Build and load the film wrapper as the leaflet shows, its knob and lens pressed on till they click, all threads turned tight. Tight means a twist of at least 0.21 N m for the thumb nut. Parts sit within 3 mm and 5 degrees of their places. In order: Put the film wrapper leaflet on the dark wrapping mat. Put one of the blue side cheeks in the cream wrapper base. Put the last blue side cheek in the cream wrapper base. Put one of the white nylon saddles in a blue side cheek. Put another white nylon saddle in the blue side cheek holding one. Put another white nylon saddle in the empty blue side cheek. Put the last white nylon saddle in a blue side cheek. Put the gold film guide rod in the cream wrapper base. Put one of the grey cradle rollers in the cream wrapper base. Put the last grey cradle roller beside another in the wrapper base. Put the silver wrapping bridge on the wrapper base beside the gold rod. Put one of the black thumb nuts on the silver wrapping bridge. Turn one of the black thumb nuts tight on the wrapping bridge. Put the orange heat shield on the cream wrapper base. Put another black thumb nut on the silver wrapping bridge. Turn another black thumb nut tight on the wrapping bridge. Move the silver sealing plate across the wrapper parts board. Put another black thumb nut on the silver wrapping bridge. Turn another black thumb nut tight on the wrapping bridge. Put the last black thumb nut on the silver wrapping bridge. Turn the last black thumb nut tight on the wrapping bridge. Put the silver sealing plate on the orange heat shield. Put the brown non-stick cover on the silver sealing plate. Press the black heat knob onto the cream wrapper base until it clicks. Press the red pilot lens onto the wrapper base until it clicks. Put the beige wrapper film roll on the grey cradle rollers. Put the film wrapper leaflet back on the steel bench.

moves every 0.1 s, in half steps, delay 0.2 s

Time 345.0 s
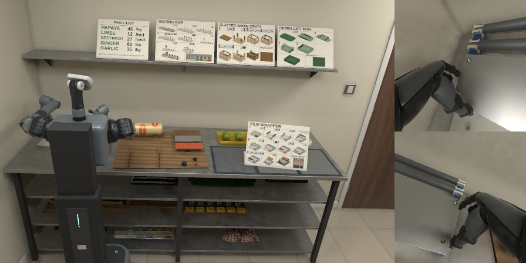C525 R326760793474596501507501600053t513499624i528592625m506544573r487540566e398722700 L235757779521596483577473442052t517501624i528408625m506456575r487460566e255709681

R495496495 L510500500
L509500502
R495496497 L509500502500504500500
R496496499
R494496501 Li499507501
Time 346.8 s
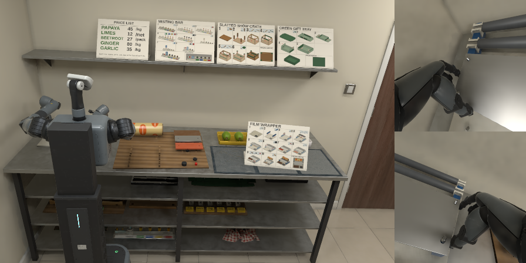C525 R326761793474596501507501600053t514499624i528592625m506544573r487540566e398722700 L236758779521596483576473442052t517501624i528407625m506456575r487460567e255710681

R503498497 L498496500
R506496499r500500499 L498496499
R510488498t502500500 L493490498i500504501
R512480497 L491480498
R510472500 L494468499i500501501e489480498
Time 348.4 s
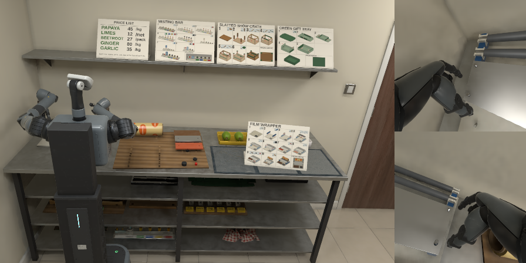C525 R329748793473596501507501600053t517499624i528592625m506544573r487540565e402719702 L233745779521596483576473440053t517501624i528407625m506456575r487460567e253704682

hold
Rt500497500i500504500m500500511
Rt500493499i501506500m500509532r500500501
Rt500490498i501512499m500537548
Rt500491498i501508499m500560539r500500502
Rm500554519
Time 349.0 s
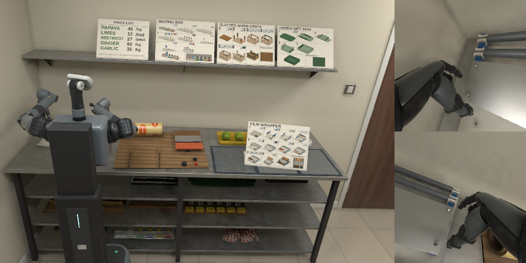C525 R329748793473596501507501600057t517496624i528596625m506544586r487540565e402719702 L233745779521596483576473440053t517501624i528407625m506456575r487460567e253704682

Ri500502499
Rm500511499
hold
R502490500t500505502i500496500m500493500 L507498494
R503474497t500511502i499491500m500488500 L521496485
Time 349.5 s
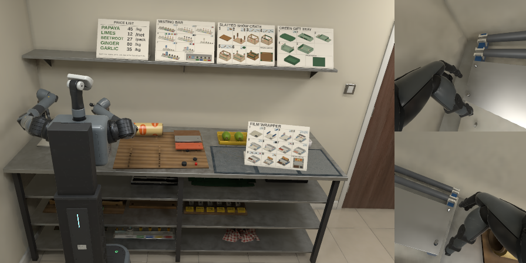C525 R329748793473596501507501600096t517487622i529602625m506605625r487540567e401719702 L233745779521596483576473440053t517501624i528407625m506456575r487460567e253704682

R522470490t500511502i499491500m500488500 L538494470
R554480477501502498500t500512501m500488500 L556492458
R585492467501502496500i499494499m500488500e579528485 L573488445500502500500
R604498461499502496500t500504499i499492499m500488500 L589484435
R614500454497504495500t500504498i499491499m500488500 L597484425500506500500
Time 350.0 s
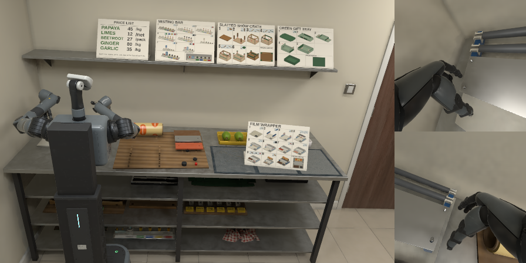C525 R334743790474597502507500600077t517498625i528591625m506593625r487540567e407721701 L240744773521596483576473440053t517501624i528407625m506456575r487460567e248708676

R616500454499504494500t500507499i499490500m500490500 L596482421502510501500
R614498454499502494500t500510500i500495500m500495500 L590480414504518501500e473514449
R616498452499502494500t500511500i500495500m500497500 L585478410507530502500
R618500451499502494500t500501500i500499500e587508444 L567476410510542506500
R616500452499502494500t500507500i500494500m500494499r500500499e586502440 L544474417512552507500
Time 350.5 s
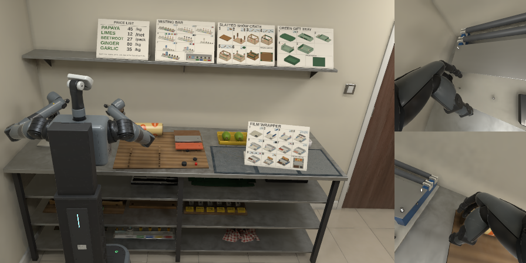C525 R364743778478598502510500599052t517509624i526579625m506576625r487540567e431729691 L265739753518597485571477433053t517501624i528407625m506456575r487460567e240715662

R616498452499504494500t500501500i500498500m500499500r500499500 L518476430514556507500
R616500453497504495500t500505500i500498500r500500501 L497480445514556507500
R614500454497502495500t500506499i500497499m500499499r500501500 L486482458514550507500
R614500454499502494500t501516497i499491499m500493498r500500498 L484488469512542505500
R616500454499504494500t500502500i500499500m500499500r500500499 L487490479508532506500
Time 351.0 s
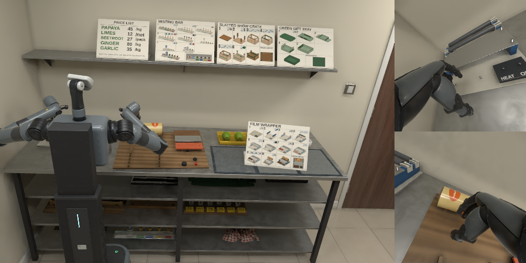C525 R395743765482598503513500599041t517516624i526575625m506573624r487540567e454731674 L274733733505600493534492406053t517501624i528407625m506456575r487460567e231712640

R616500454499504494500t500497501i500503501m500503501r500500501 L490494486505522503500
R616500454498502492500r500500501 L494496493502512501500
R614500454496502493500r500500501
R614500454497504495500
R614500454499504494500
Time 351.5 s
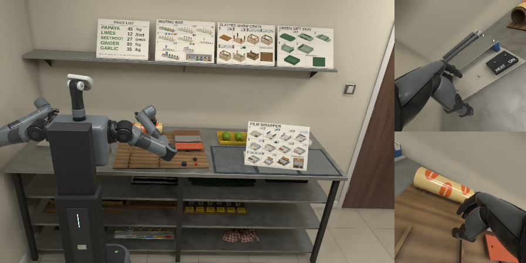C525 R427743752488599502516500599037t517520624i526574625m506573624r487540567e468727651 L270731727500600500508500400053t517501624i528407625m506456575r487460567e229711628

R614500454499502494500
R614500452499502494500
R614500452499504494500e504490439
R614500454499504494500
R614500454499504494500
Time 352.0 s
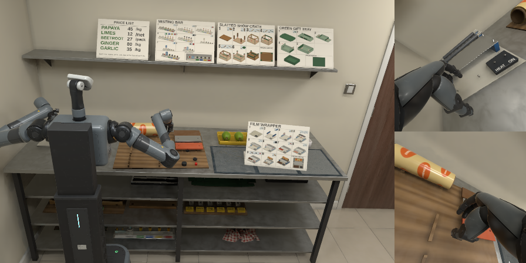C525 R458743739492600502518500598038t517519624i526574625m506574624r487540567e472725630 L270731727500600500508500400053t517501624i528407625m506456575r487460567e229711628

R614500454497504495500
R612500452497504495500
R612502452499502494500
R603522457499502494500
R585552467
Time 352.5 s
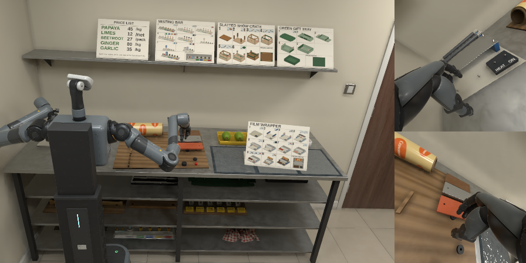C525 R489743726497600501522500598038t517519624i526574625m506574624r487540567e471724618 L270731728500600500508500400053t517501624i528407625m506456575r487460567e229711628

R556574478499502496500
R524578490
R503564497
R498544500 L498500499
R498526500
